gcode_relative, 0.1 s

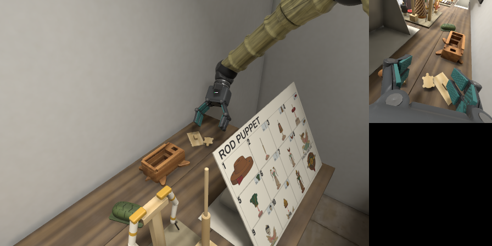R 796 -298 86, -12 79 -60, 99 7 -11, 90. Camera 454 333 587, 48 -67 -57, -83 -56 -4

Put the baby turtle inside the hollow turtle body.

G91 G1 X-0.9 Y2.8 Z-0.5 A2.6 B-1.4 C2.1 S89.9
